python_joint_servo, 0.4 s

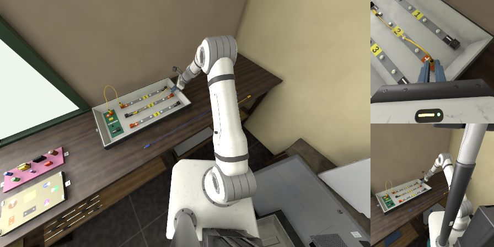R joints -13 49 87 57 46 -115, 667 275 59, 6 64 -77, 100 -9 0, 11. Torso joints 474. Camera -7 153 686, 53 2 -85, 4 -100 0
arm.servo_j([-0.221, 0.854, 1.527, 1.000, 0.808, -2.000])
arm.gripper.move(0.011)
torso.move(0.474)

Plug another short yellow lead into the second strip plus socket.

arm.servo_j([-0.221, 0.877, 1.526, 1.018, 0.796, -2.026])
arm.gripper.move(0.000)
